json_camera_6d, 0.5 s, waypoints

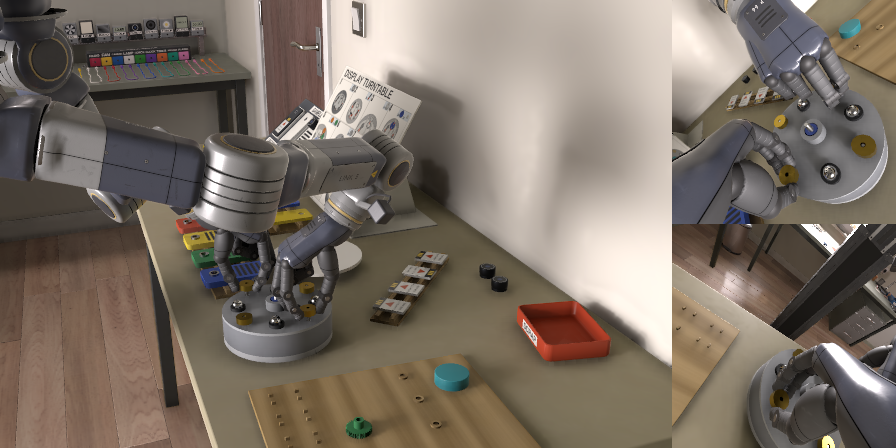R -40 120 1146, 2 93 36, -98 10 -19, 15, tips 14 32 123, 24 62 125, 6 62 125, -10 43 56, -22 41 51. L -140 90 1228, 2 93 36, -98 10 -19, 15, tips 15 -32 124, 24 -63 125, 6 -62 124, -10 -42 56, -22 -42 51. Base. Camera 596, -2 -93 -36
{"right": {"position": [-0.040, 0.120, 1.146], "rotation": [0.214, 0.349, -0.912, -0.977, 0.096, -0.193], "gripper": 0.015, "thumb": [0.014, 0.032, 0.123], "index": [0.024, 0.062, 0.125], "middle": [0.006, 0.062, 0.125], "ring": [-0.010, 0.043, 0.056], "little": [-0.022, 0.041, 0.051]}, "left": {"position": [-0.140, 0.090, 1.228], "rotation": [0.215, 0.345, -0.913, -0.976, 0.098, -0.193], "gripper": 0.015, "thumb": [0.015, -0.032, 0.124], "index": [0.024, -0.063, 0.125], "middle": [0.006, -0.062, 0.124], "ring": [-0.010, -0.042, 0.056], "little": [-0.022, -0.042, 0.051]}, "base": [0.000, 0.000, 0.000]}

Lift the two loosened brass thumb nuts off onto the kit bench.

{"right": {"position": [-0.040, 0.118, 1.145], "rotation": [-0.239, 0.354, -0.904, -0.971, -0.068, 0.230], "gripper": 0.001, "thumb": [0.017, 0.046, 0.119], "index": [0.022, 0.054, 0.122], "middle": [0.006, 0.056, 0.122], "ring": [-0.011, 0.043, 0.056], "little": [-0.022, 0.041, 0.051]}, "left": {"position": [-0.139, 0.089, 1.228], "rotation": [-0.242, 0.357, -0.902, -0.970, -0.069, 0.233], "gripper": 0.000, "thumb": [0.017, -0.047, 0.119], "index": [0.022, -0.053, 0.122], "middle": [0.006, -0.056, 0.122], "ring": [-0.010, -0.043, 0.056], "little": [-0.021, -0.042, 0.051]}, "base": [0.000, 0.000, 0.000]}
